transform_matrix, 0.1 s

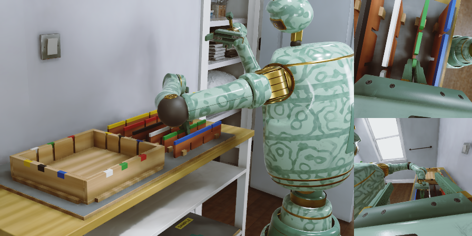R 431 -81 375, -17 98 -7, 98 17 10, 110. L 432 163 56, 0 -41 -91, -100 0 0, 7. Base. Camera -426 1535 556, 53 -81 -27, -83 -55 3
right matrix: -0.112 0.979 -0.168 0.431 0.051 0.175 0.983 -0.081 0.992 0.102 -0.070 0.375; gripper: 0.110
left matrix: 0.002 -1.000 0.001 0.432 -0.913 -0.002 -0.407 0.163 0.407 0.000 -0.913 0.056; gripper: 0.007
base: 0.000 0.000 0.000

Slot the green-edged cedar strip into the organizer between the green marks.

right matrix: -0.113 0.979 -0.168 0.431 0.051 0.175 0.983 -0.081 0.992 0.102 -0.070 0.375
left matrix: 0.001 -1.000 0.001 0.432 -0.913 -0.001 -0.407 0.162 0.407 -0.001 -0.913 0.062; gripper: 0.000
